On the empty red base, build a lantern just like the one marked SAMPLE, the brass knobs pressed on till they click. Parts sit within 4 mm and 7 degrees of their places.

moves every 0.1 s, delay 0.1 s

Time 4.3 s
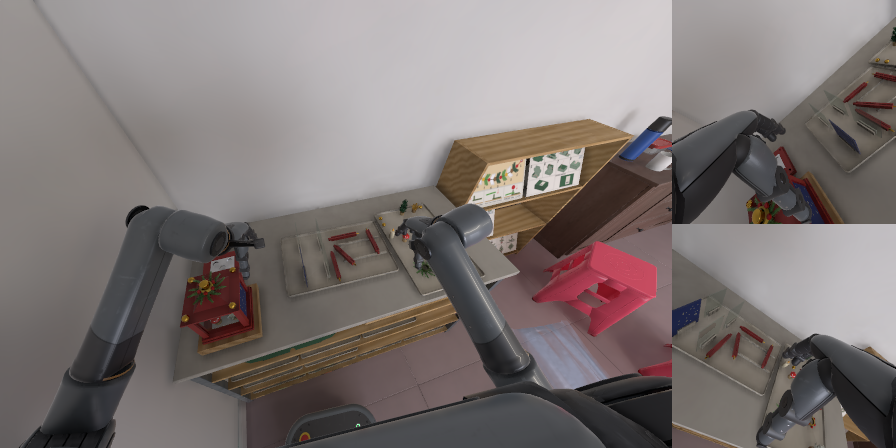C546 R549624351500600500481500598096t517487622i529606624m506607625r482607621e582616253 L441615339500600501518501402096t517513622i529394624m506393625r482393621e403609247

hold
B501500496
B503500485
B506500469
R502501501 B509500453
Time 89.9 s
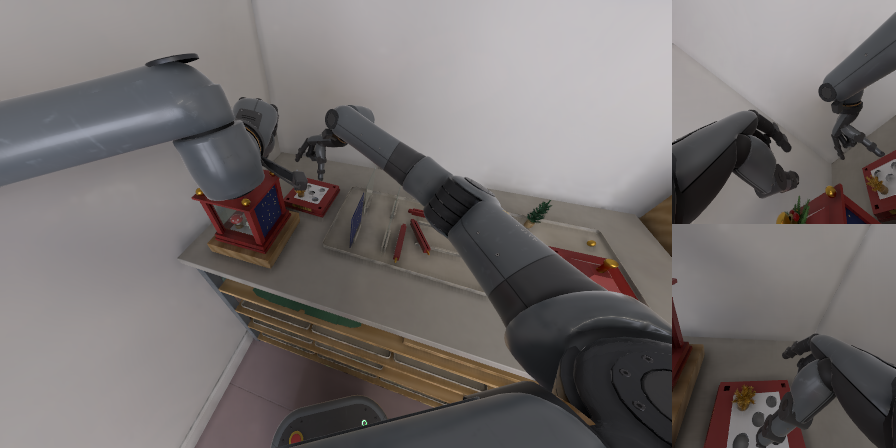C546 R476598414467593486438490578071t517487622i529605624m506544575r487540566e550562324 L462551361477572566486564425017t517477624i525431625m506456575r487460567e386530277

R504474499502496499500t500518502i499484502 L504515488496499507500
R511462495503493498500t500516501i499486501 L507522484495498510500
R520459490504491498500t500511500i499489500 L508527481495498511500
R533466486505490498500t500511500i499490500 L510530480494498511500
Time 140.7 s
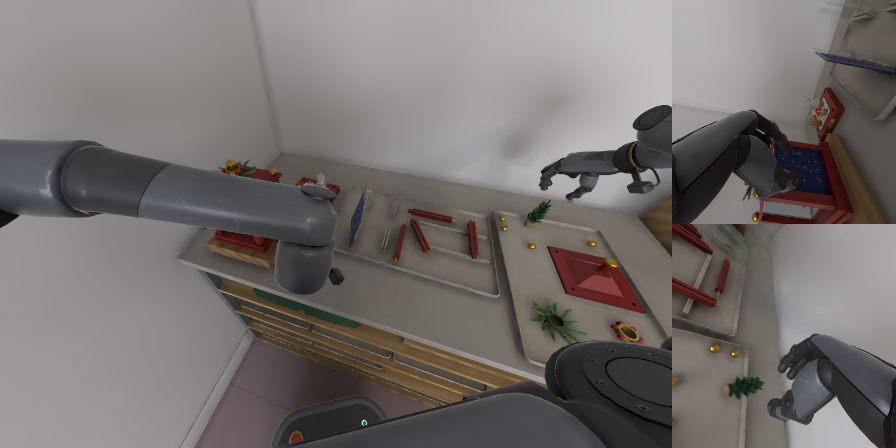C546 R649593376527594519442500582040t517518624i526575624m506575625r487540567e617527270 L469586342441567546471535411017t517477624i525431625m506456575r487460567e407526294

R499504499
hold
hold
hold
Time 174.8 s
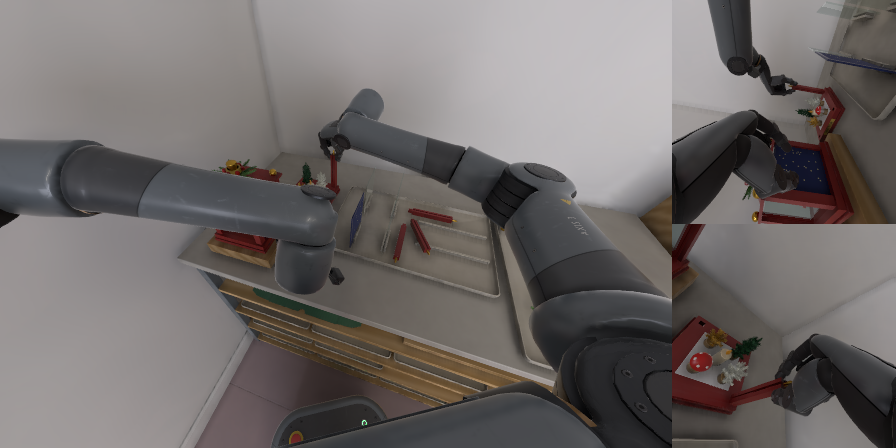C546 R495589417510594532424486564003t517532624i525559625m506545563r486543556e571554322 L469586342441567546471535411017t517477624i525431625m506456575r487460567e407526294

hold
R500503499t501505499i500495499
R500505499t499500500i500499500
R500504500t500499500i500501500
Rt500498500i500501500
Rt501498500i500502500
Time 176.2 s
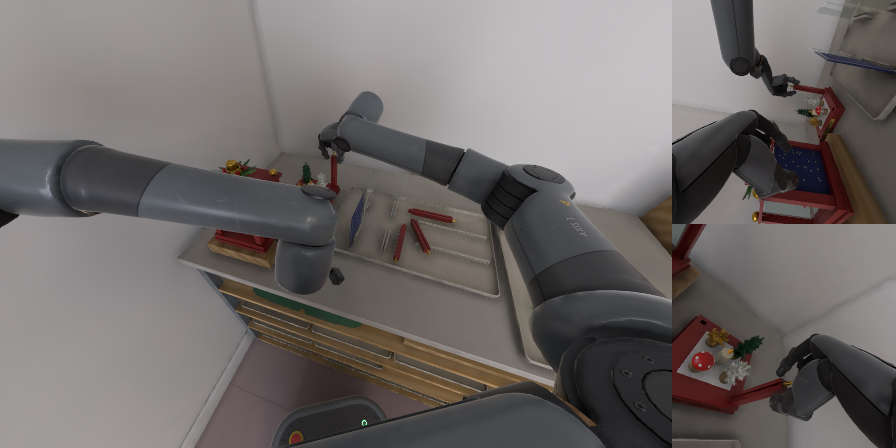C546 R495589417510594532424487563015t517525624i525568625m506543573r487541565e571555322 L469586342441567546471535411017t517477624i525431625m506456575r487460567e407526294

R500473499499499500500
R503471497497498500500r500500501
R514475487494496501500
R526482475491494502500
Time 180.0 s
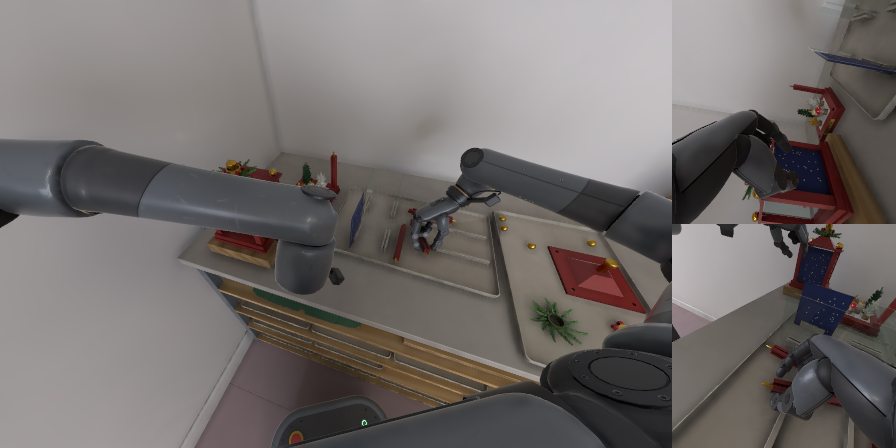C546 R558618349499591458402507518013t517526624i525567625m506544575r487540567e613552288 L469586342441567546471535411017t517477624i525431625m506456575r487460567e407526294

Rt500506500i499493500
hold
Rt500505500i499493500
Rt500505500i499493500
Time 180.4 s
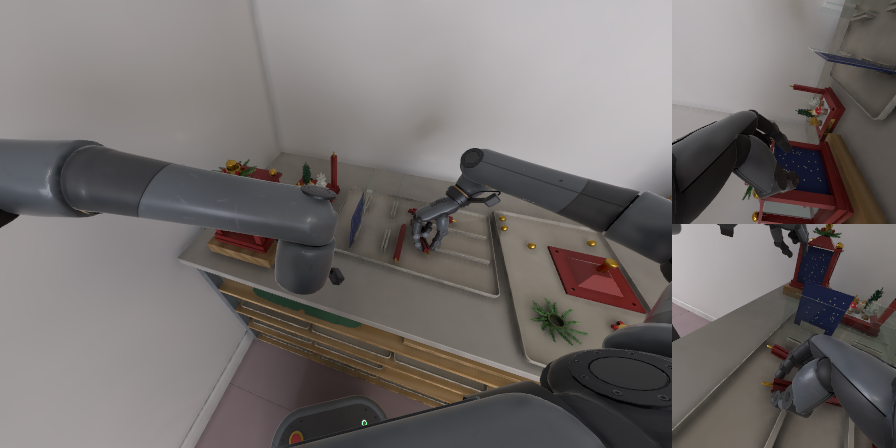C546 R558619349499591458402507518006t517530624i525561626m506544575r487540567e613552288 L469586342441567546471535411017t517477624i525431625m506456575r487460567e407526294

Rt500502499i500497499
Rm500500499r500500499
hold
hold
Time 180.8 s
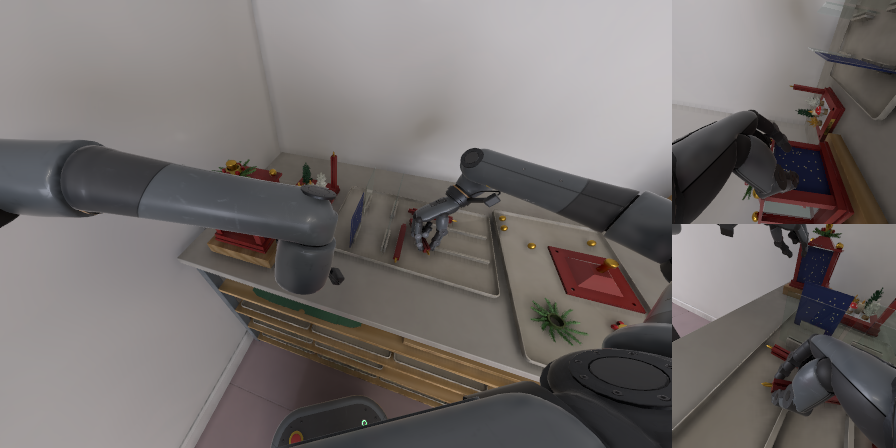C546 R558618349499591458402507518004t516531624i525559626m506544575r487540567e613552288 L469586342441567546471535411017t517477624i525431625m506456575r487460567e407526294

Rm500500499r500500499
hold
R499497500
R499487502e500492501
R500474505
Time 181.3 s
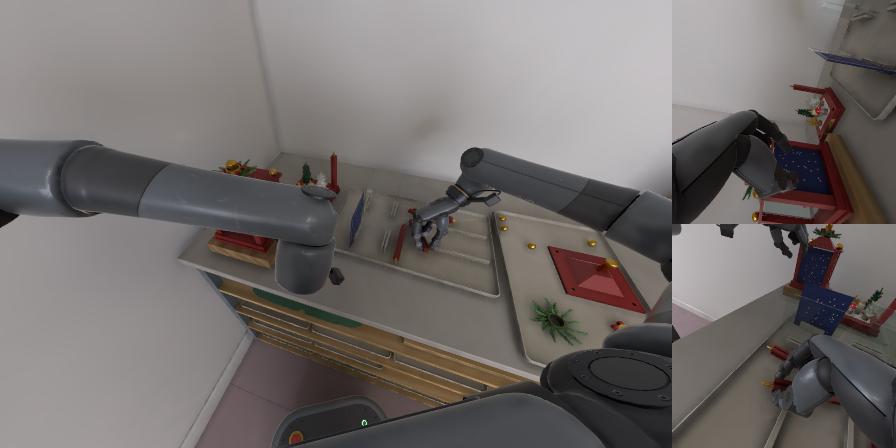C546 R558617350499591458402507518004t516531623i525559625m506544573r487540565e613552288 L469586342441567546471535411017t517477624i525431625m506456575r487460567e407526294

R500464508
R499458510
R499457514
R499459517
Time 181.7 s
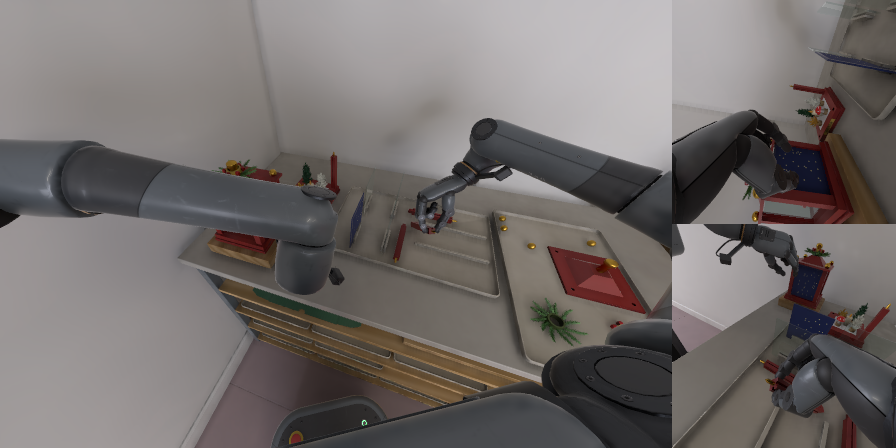C546 R558601354499591459402507519004t516531623i525559625m506544573r487540565e613547289 L469586342441567546471535411017t517477624i525431625m506456575r487460567e407526294

R499460519500501500500
R499460520500502500500
R498459518500507500500e492489512
R497459514500512499500
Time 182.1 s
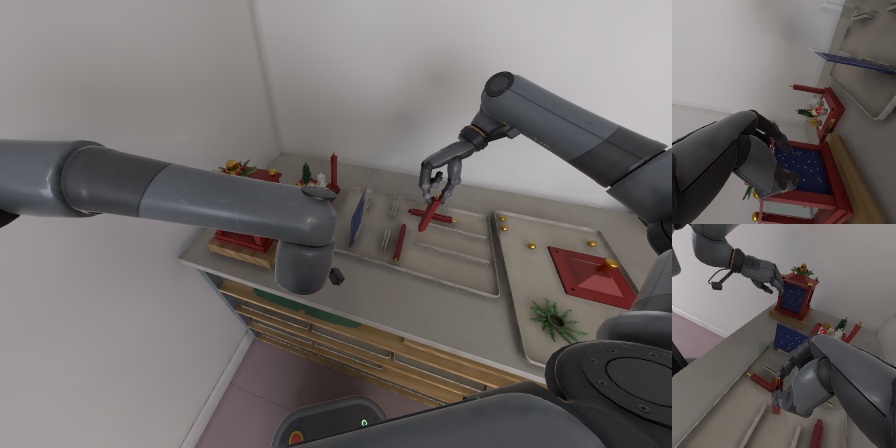C546 R557584362497591459403507521004t516531623i525559625m506544573r487540565e609546294 L469586342441567546471535411017t517477624i525431625m506456575r487460567e407526294

R497459509501516498500
R498462505501518498500
R498464503501519499500
R497466503501519499500
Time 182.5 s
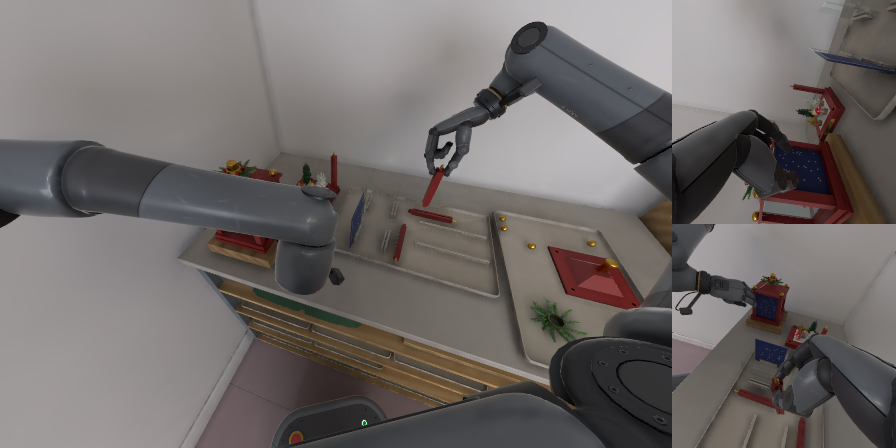C546 R556567366490591461411509545004t516531623i525559625m506544573r487540565e609539294 L469586342441567546471535411017t517477624i525431625m506456575r487460567e407526294

R496466503501519498500
R495467503501518498500
R496472502501515499500
R498479501501511500500
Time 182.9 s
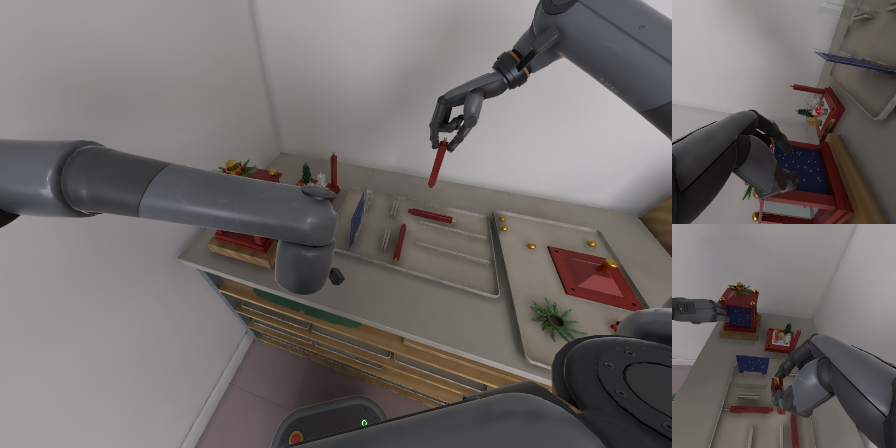C546 R554552367482592466427510567004t516531623i525559625m506544573r487540565e611533289 L469586342441567546471535411017t517477624i525431625m506456575r487460567e407526294

R499489501500506500500
hold
hold
hold
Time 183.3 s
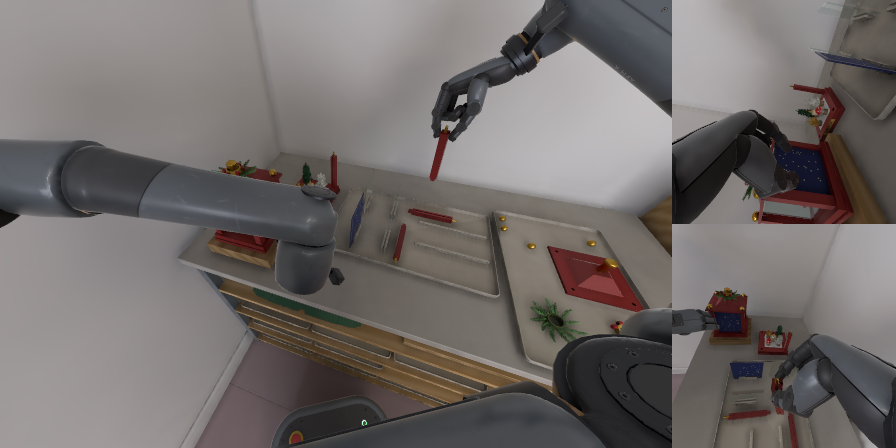C546 R554548368479592468432510573004t516531623i525559625m506544573r487540565e611532288 L469586342441567546471535411017t517477624i525431625m506456575r487460567e407526294

hold
B500500501
L501500500 B500500502
R498500500 L502500501500501500500 B500500505
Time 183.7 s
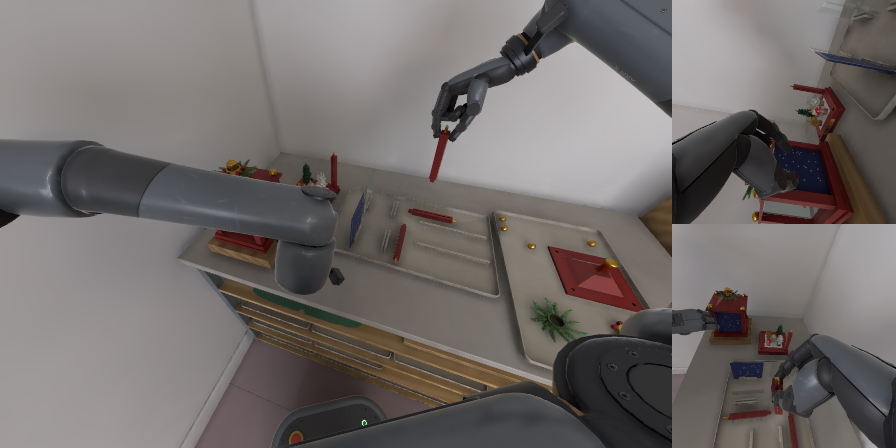C546 R554548368479592468432510573004t516531623i525559625m506544573r487540565e611532288 L469586342441567546471535411017t517477624i525431625m506456575r487460567e407526294

R496500501500499500500 L503500501 B500500508
R493500502 L503500500 B500500511
R492500503500499500500 L505500501500501500500 B500500514
R493500502500498500500 L507500502500502500500 B500500516
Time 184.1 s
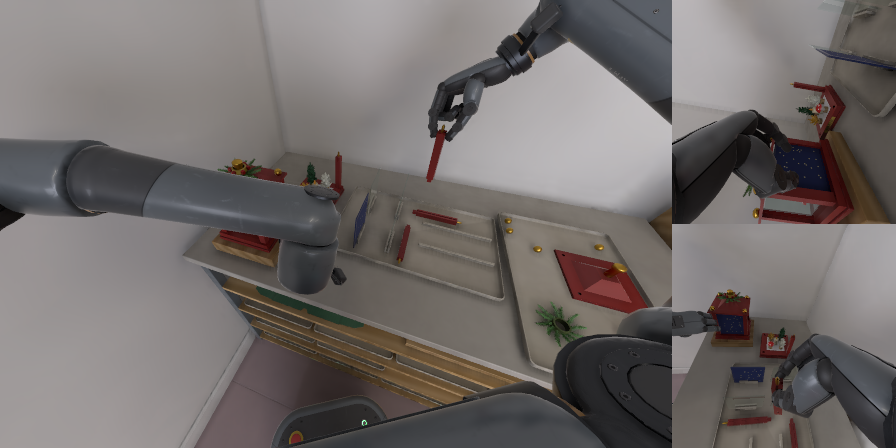C546 R552548368479592468431510572004t516531623i525559625m506544573r487540565e611532289 L471586342442567546470535411017t517477624i525431625m506456575r487460567e408526295

R494499502 L510500502500503500500 B500500518
R495499502 L512500502500503500500 B500500519
R496500501500499500500 L514499502500503500500 B500500521
R496500501 L515499502500504500500 B500500522
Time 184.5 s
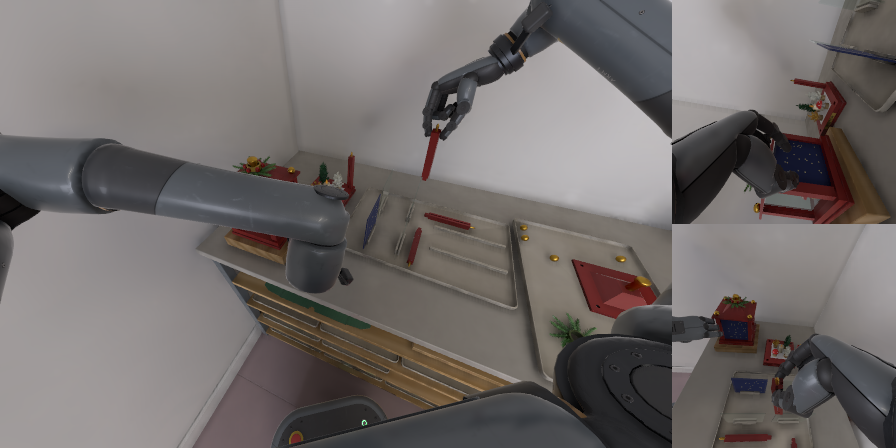C546 R549548369480592467430510571004t516531623i525559625m506544573r487540565e610533291 L475586343443567549466535413017t517477624i525431625m506456575r487460567e411526297

L516500502500504500500 B500500523
R498500500 L517500503500504499500 B500500523
R498500500 L518500502500504499500 B500500522
R499500500 L518500502500505500500 B500500522
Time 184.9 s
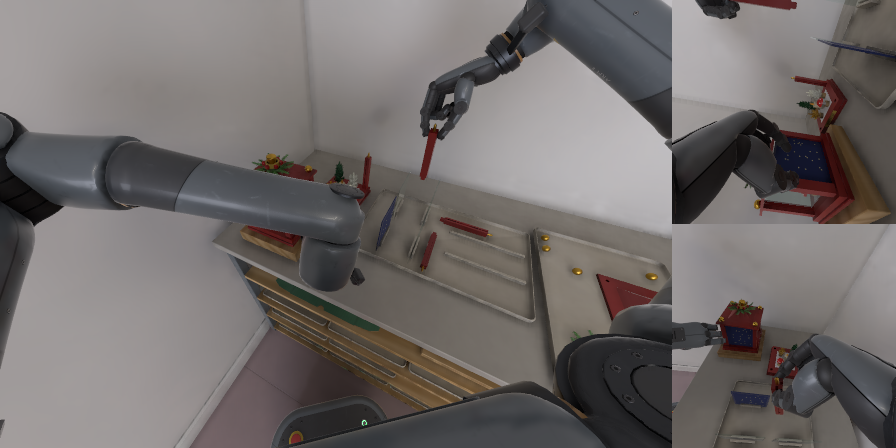C546 R548548370480592467430510570004t516531623i525559625m506544573r487540565e609533291 L483586344447567552461535415017t517477624i525431625m506456575r487460567e416527299

R501499499 L518500502500505500500 B500500521
R502499499 L517499501500504500500 B500500520
R502500499 L517499500500504500500 B500500518
R504500499 L516500501500504500500e508505504 B500500516
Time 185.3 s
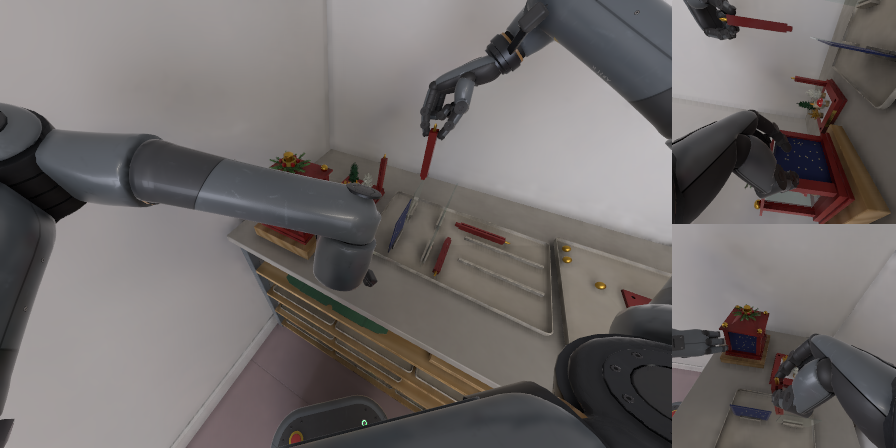C546 R549548369480592467430510570004t516531623i525559625m506544573r487540565e609533292 L491586345450567555456535417017t517477624i525431625m506456575r487460567e420527300

R505500498500501500500 L515500500500504500500 B500500513
R505499498 L513500500500503500500 B500500510
R505499497500501500500 L512500500501503500500 B500500508
R506500497500501500500 L509500500 B500500505
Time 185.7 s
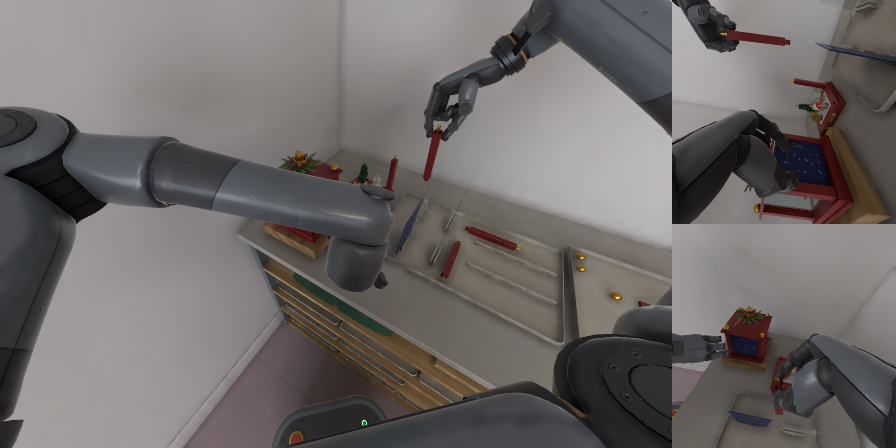C546 R551548369480592467430510571004t516531623i525559625m506544573r487540565e610533291 L497586345453567558452535420017t517477624i525431625m506456575r487460567e424528302

R506500498500501500500 L507500499500502500500
R507500498500502500500 L505500500
R506500498 L504500500
R503500498 L503500500500501499500
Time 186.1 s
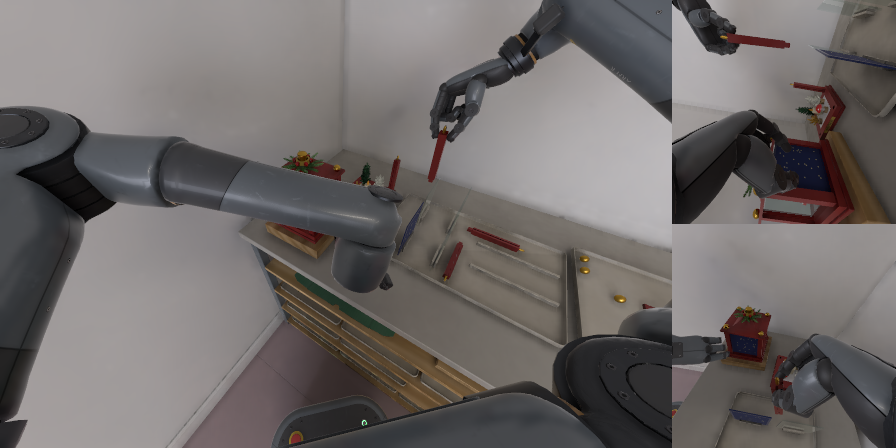C546 R553549368479592468432510573004t516531623i525559625m506544573r487540565e611532288 L500586345454566559450535421017t517477624i525431625m506456575r487460567e426528302

R501499499
hold
hold
R500500500
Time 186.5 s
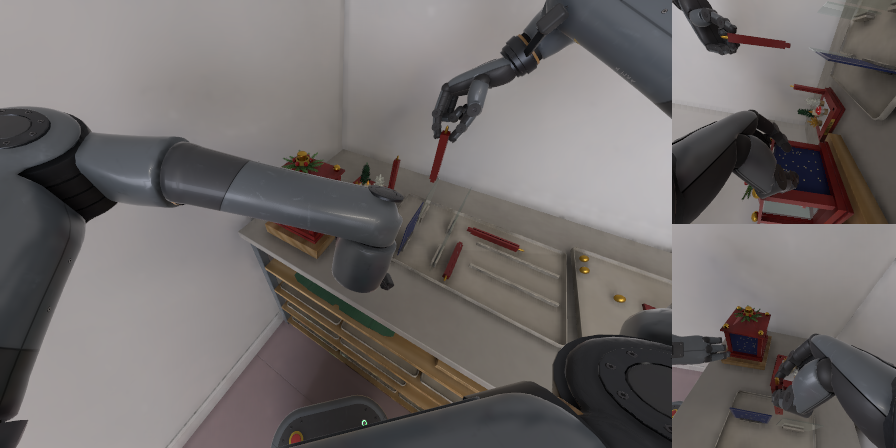C546 R554548367479592468432510573004t516531623i525559625m506544573r487540565e611532288 L501586346455567559449536422017t517477624i525431625m506456575r487460567e426528302

hold
hold
R498494503500504500500
R495489509500509499500
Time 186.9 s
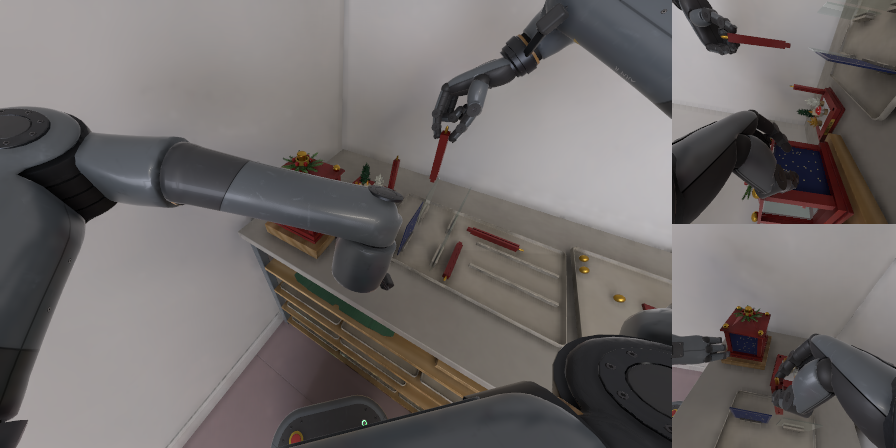C546 R554548368479592468433510573004t516531623i525559625m506544573r487540565e611532288 L500586346455567559449536422017t517477624i525431625m506456575r487460567e426528302

R490491521501513499500
R485497532501516498500
R482500538501518498500
R481500539501519499500
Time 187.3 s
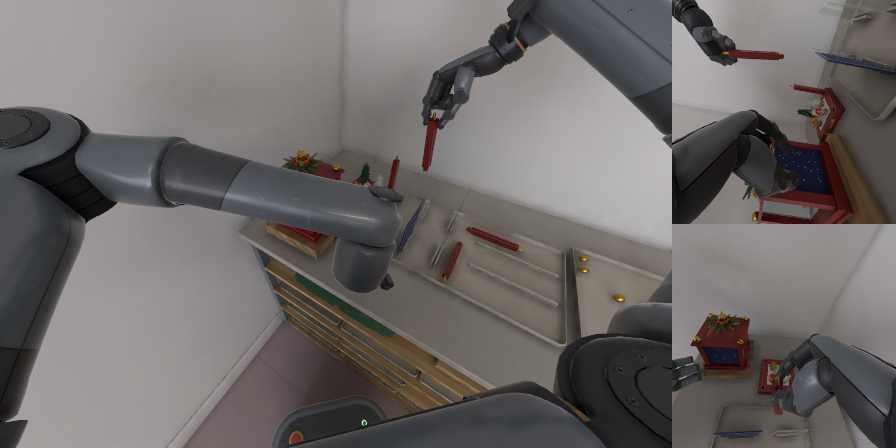C546 R549545378475593473449511585004t516531623i525559625m506544573r487540565e608533293 L500586346455567559449536422017t517477624i525431625m506456575r487460567e426528302

R481499538501519499500
R482499538502518498500
R481500538502518498500
R481501538501519498500e473496523
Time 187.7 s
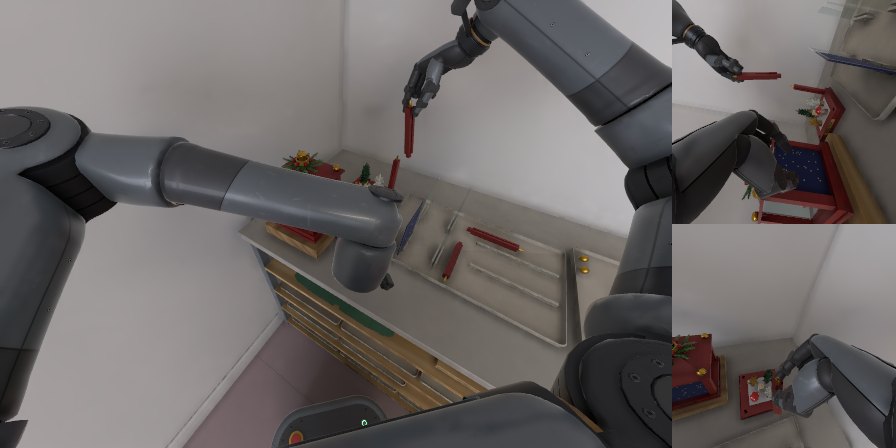C546 R541545395471594482474511596004t516531623i525559625m506544573r487540565e599534304 L500586346455567559449536422017t517477624i525431625m506456575r487460567e426528302

R481502538501519498500
R482502536502518498500
R484506533502518498500
R485509531502519498500
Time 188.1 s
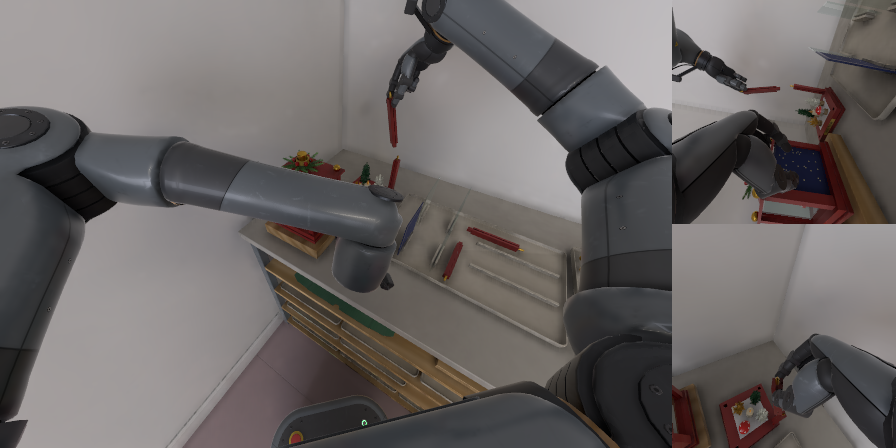C546 R533546411469595491502510599004t516531623i525559625m506544573r487540565e586533314 L501586345455567559449536422017t517477624i525431625m506456575r487460567e426528302

R486513527501519498500
R488516524501519498500
R490520521502519498500
R491523518502518498500
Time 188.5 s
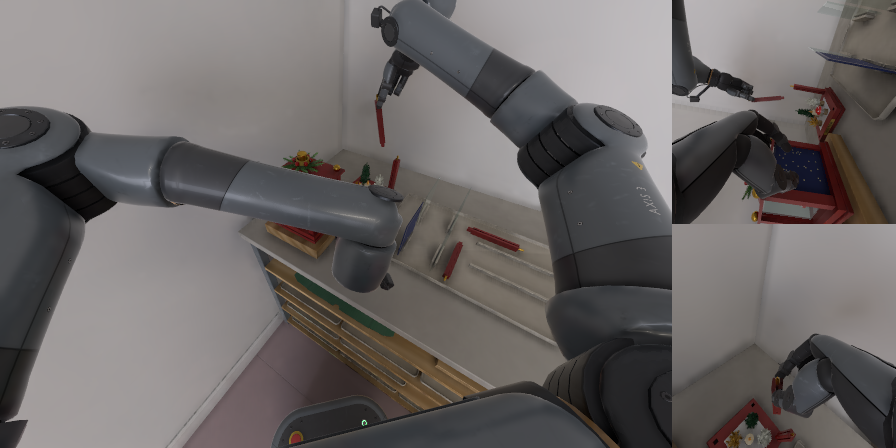C546 R528552423471596501530509595004t516531623i525559625m506544573r487540565e574534320 L501586346455567559449536422017t517477624i525431625m506456575r487460567e426528302

R492526515501518498500
R493529512501518499500
R495533508501518498500e485510505
R497533505501517498500e487511504
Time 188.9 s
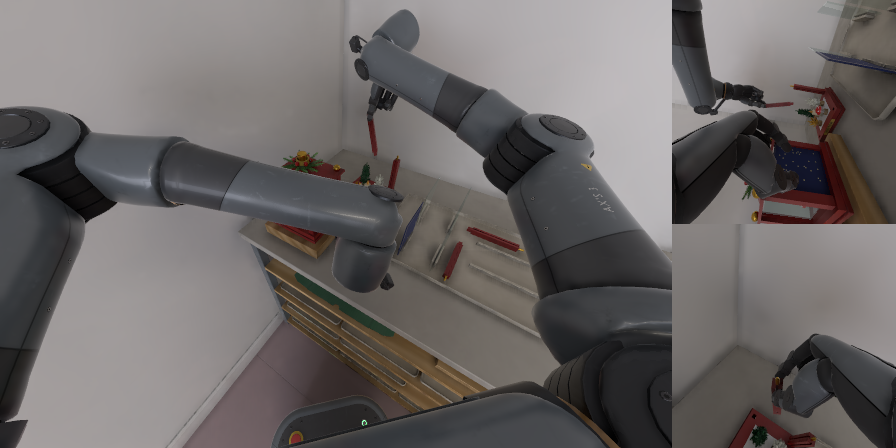C546 R524564430474596510554506584004t516531623i525559625m506544573r487540565e565538324 L501586345455567559449536422017t517477624i525431625m506456575r487460567e426528302

R498521503501511499500e492507502
hold
hold
hold
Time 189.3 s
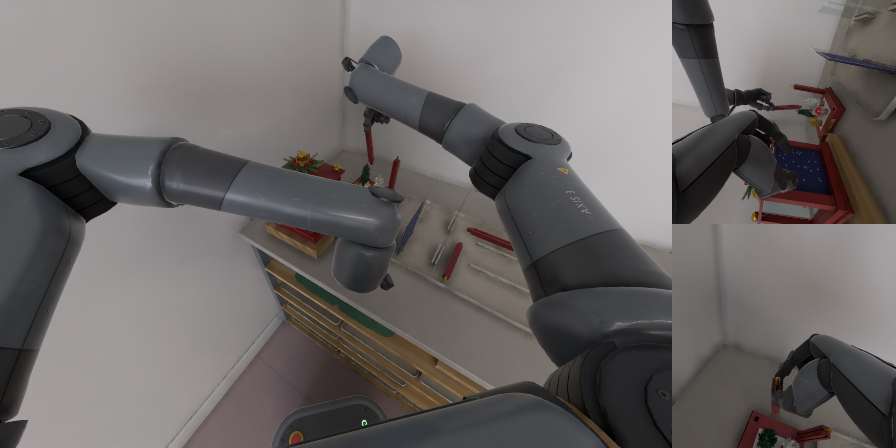C546 R524571431477596514565505576004t516531623i525559625m506544573r487540565e561541325 L500587346455567559449536422017t517477624i525431625m506456575r487460567e426528302

R500517499500507499500t502503500i500497499
R499533500500514499500t502507498i499493497m500500498r500500498
R498533500500512499500t502510498i499490497m500500497r500500497
R499523500500507499500m500500497
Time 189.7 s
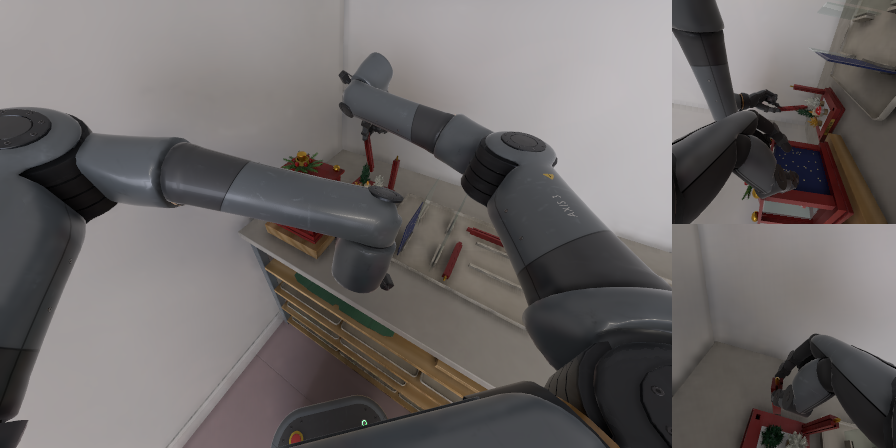C546 R524580431480597517574504567003t517531623i525559625m506544572r487540564e559544325 L500587346455567559449536422017t517477624i525431625m506456575r487460567e426529302

R501511499m500500497r500500497
R501503499500501500500m500500497r500500497
Rm500500497
Rm500500497r500500497
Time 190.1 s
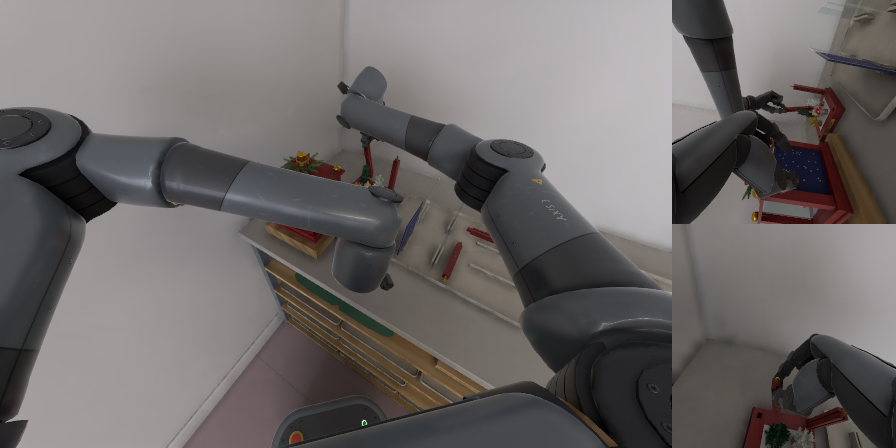C546 R524585431481597518577504564003t516532624i524558625m506544568r487540560e557547326 L500587346455567559449536422017t517477624i525431625m506456575r487460567e426529302

hold
Rm500500497r500501498
hold
hold
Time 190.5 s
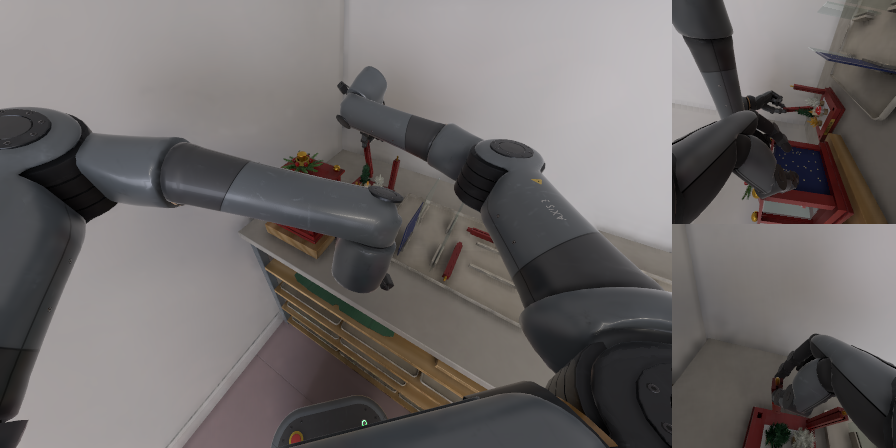C546 R524585431481597517577504564003t516532624i524558625m506544565r487541558e557547325 L500587346455567559449536422017t517477624i525431625m506456575r487460567e426529302

R501498500503501503500m500501499r500501499
R502497500505502506500
R505497500506503508500
R505497500507503510500
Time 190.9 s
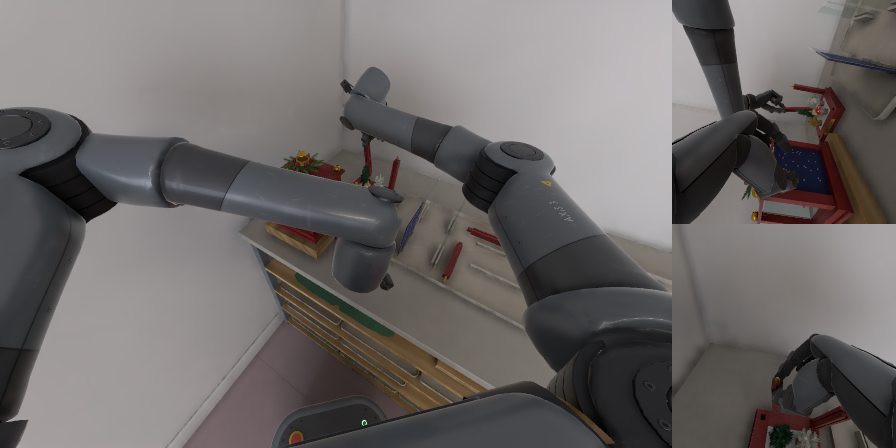C546 R524584431476594522578505563003t516532624i524558625m506545564r487542557e561547325 L501587346455567559449536422017t517477624i525431625m506456575r487460567e426529302

R504496501508504510500
R504497501507503509500e519501495
R503499500505502507500
R501501500503501504500
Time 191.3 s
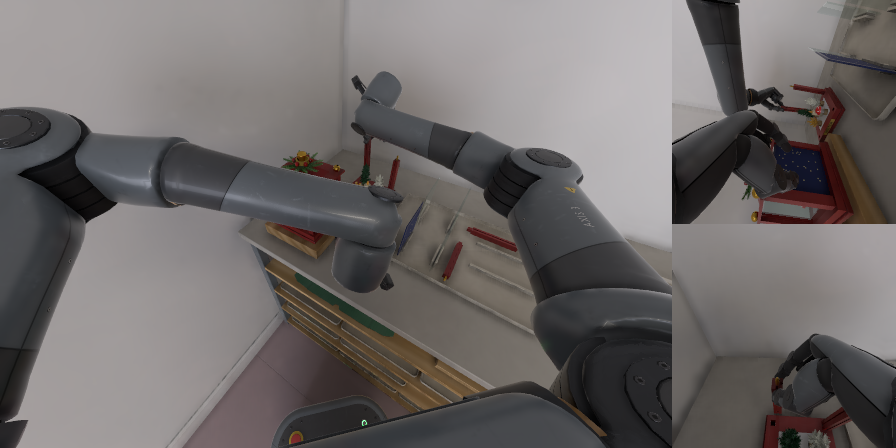C546 R526582432464587534580509560003t516532624i524558625m506545564r487542557e570549323 L500587346455567559449536422017t517477624i525431625m506456575r487460567e426528302

R500501500
hold
hold
hold
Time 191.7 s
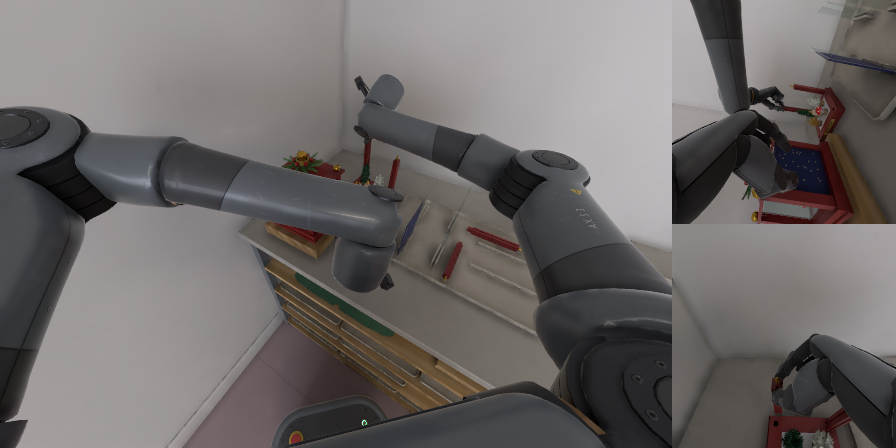C546 R526582432463586535580510560003t516532624i524558625m506545564r487542557e572549322 L500586346455567559449536422017t517477624i525431625m506456575r487460567e426528302

hold
R497503496500500501500
R494506492501500502500
R494507491501500502500
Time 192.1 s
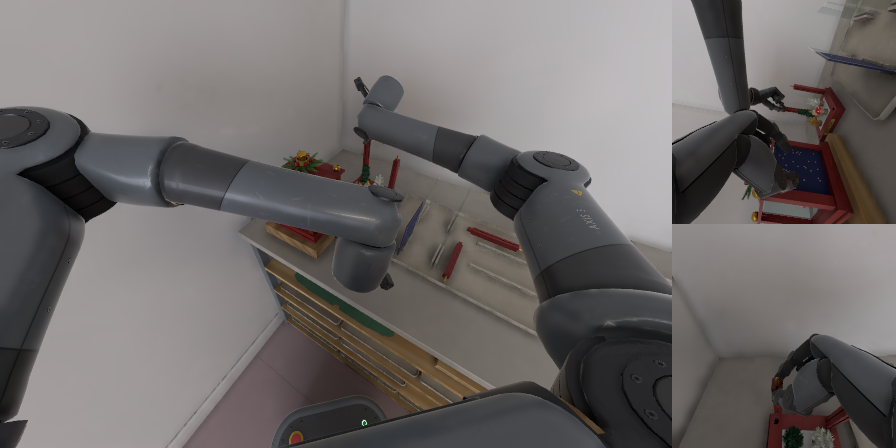C546 R525583431462585535580511560003t516532624i524558625m506545564r487542557e572549322 L501586346455567559449536422017t517477624i525431625m506456575r487460567e426528302

R494506492501500502500
R496505496
R499505499
R500503500
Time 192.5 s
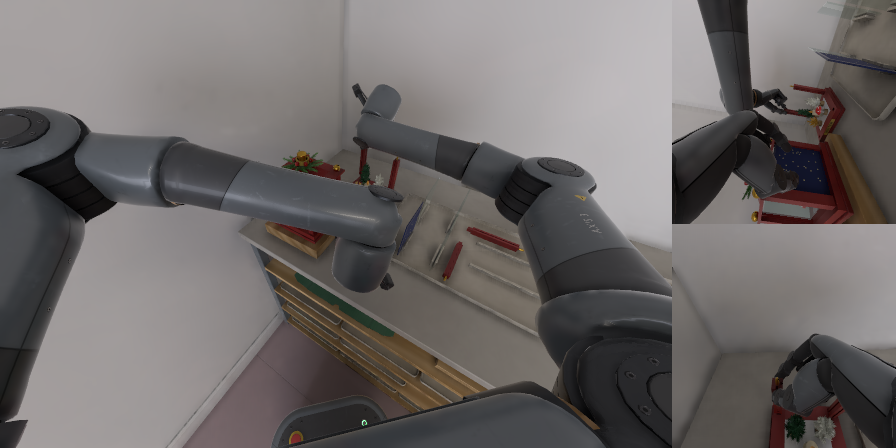C546 R523586429460584537579512560003t516532624i524558625m506545564r487542557e575551321 L500586346455567559449536422017t517477624i525431625m506456575r487460567e426528302

hold
hold
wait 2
R500501500
R500503499
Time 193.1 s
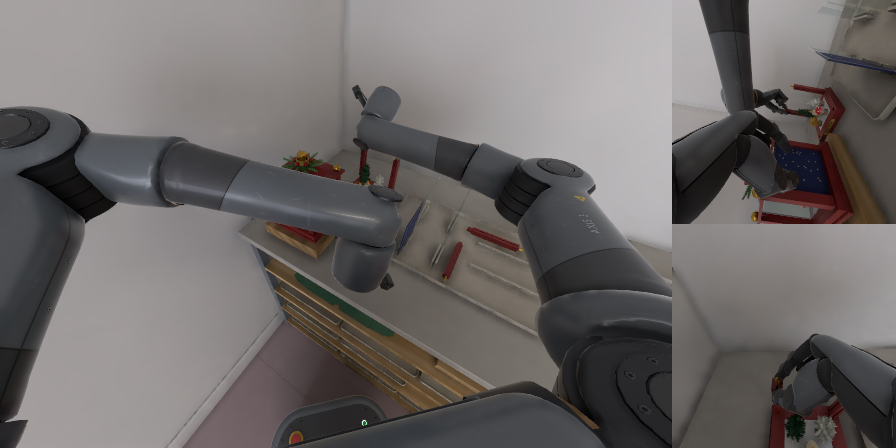C546 R523587428460584536579512560003t516532624i524558625m506545564r487542557e575552321 L500586346455567559449536422017t517477624i525431625m506456575r487460567e426528302

R501504499
R501504500
R500505500
R499506500
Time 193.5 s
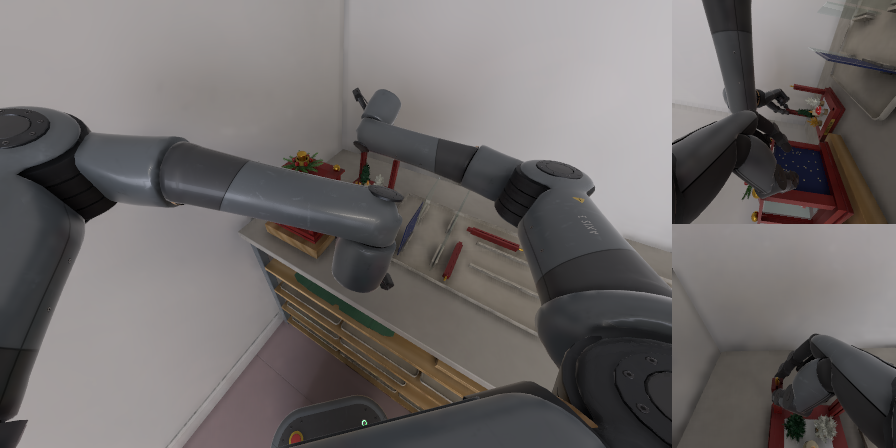C546 R523588428460584537579512560003t516532624i524558625m506545564r487542557e575552321 L500586346455567559449536422017t517477624i525431625m506456575r487460567e426528302

hold
hold
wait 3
R500502500t501505499i499495499
R500505500t501500500i500499500
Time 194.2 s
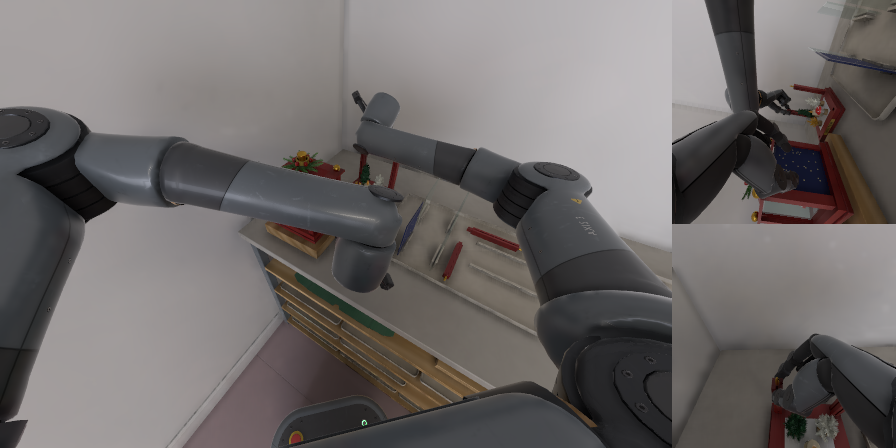C546 R523590428460584536579512560003t516532624i524558625m506545564r487542557e575553321 L500586346455567559449536422017t517477624i525431625m506456575r487460567e426528302

Rt500499500i500501500
R500501499t500498500i500502500
Rt500498500i500502500
Rt500497500i500503500
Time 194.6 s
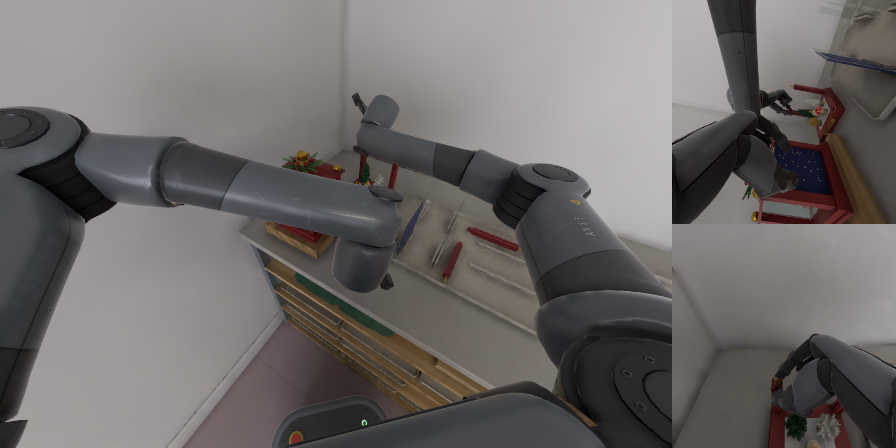C546 R523591428460584537579512560006t516530624i525560626m506545564r487542557e575554321 L500586346455567559449536422017t517477624i525431625m506456575r487460567e426528302

Rt501494500i501508500m500499504r500499504
Rt501496500m500499507r500498506
Rt500498500m500498508r500498506
Ri500501500m500500506r500499506
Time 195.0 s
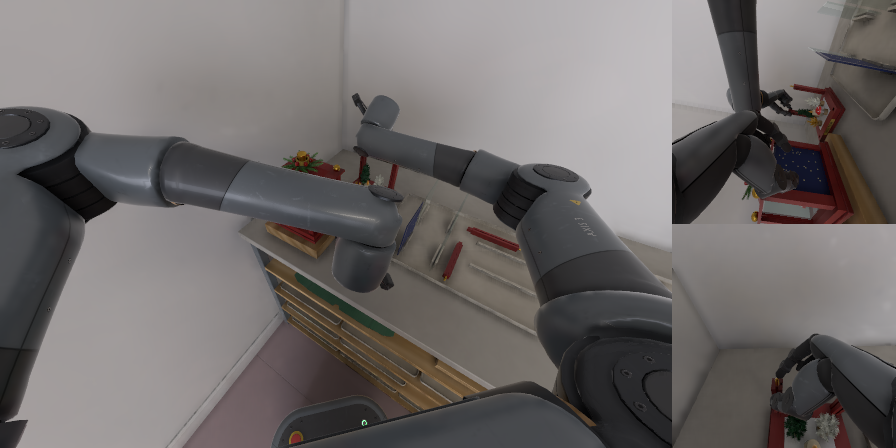C546 R523591428460584536579512560014t517525624i525566626m506544567r487541560e575554321 L500586346455567559449536422017t517477624i525431625m506456575r487460567e426528302

R500499500m500500504
R500492500m500501503
R500482500r500500501
R500474500500498500500t500495500i500505500r500500501
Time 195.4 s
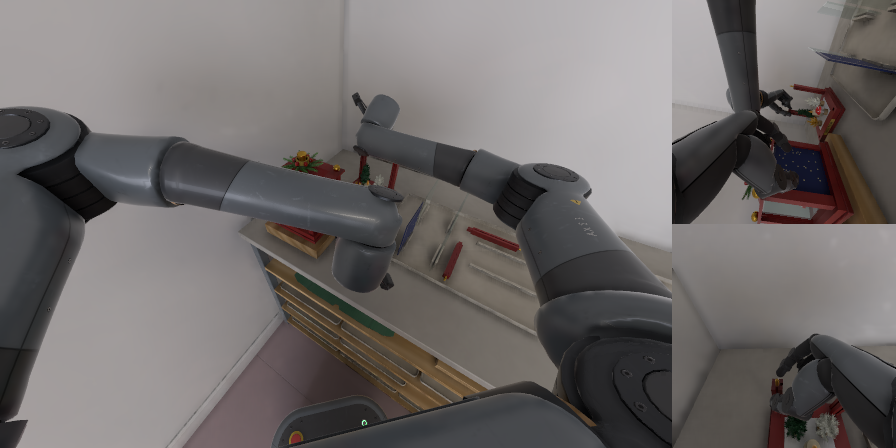C546 R523590428460584536579512560014t517525624i525568626m506543574r487540566e575553321 L500586345455567559449536422017t517477624i525431625m506456575r487460567e426528302

R501472499500496500500t500489500i501511500
R507471492501491499500t500484500i501516500e517484495 L500501497500499497500
R514473483501486498500t500482499i501518499e531485486 L499503493500498494500e500497499
R523482472501483497500t500481499i501518499e543490476 L499504490500498492500e500496499
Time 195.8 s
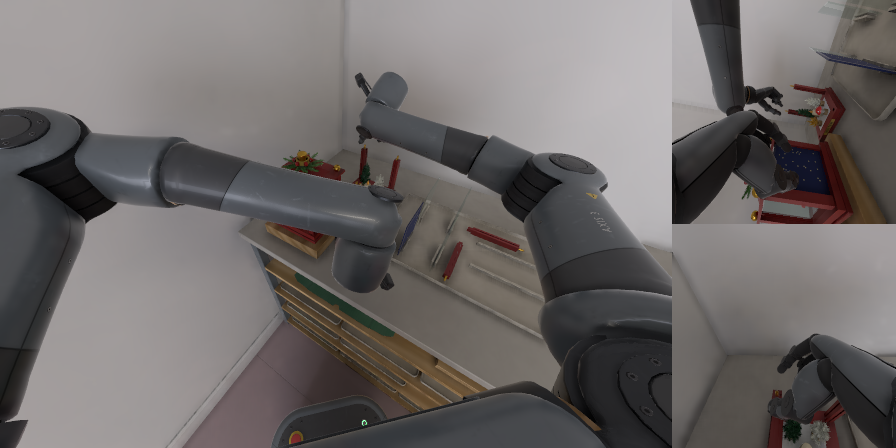C546 R524578427458584534575511565028t517516624i526577626m506544575r487540567e578548320 L501587345456568559450536421017t517477624i525431625m506456575r487460567e426529302

R530494462501483498500t501481499i502518499e550493467 L500504489500498492500e500497499
R533501459501483498500t501482498i502517498 L499504489500497492500e501499500
R533503458501483498500i501511499 L499504489500497492500e501499500
R532503458500483498500t500494499 L498504490500497492500e501496499
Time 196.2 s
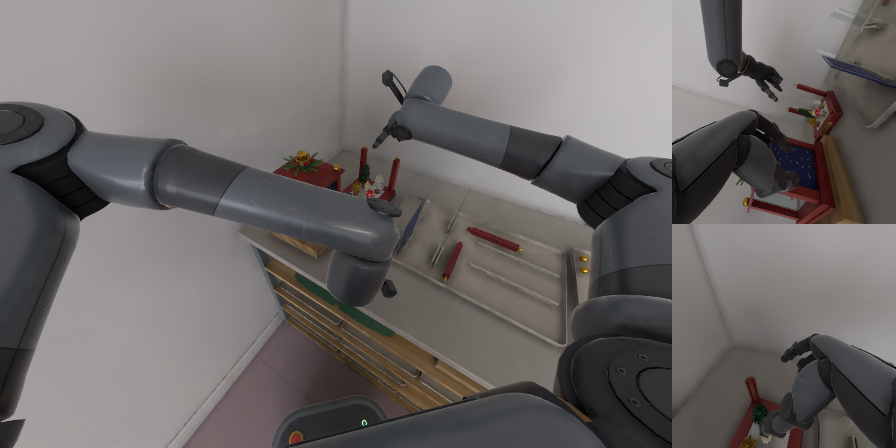C546 R535574412454585525557507582063t517493623i528600625m506544575r487540567e598544307 L500589341462573557458542420017t517477624i525431625m506456575r487460567e425527302

R532504457500483498500 L498505491500498492500e501497499
R533503458500483498500 L499503494500498495500e501498500
R533503458500483498500
R533503458500483498500 L500500499500500500500
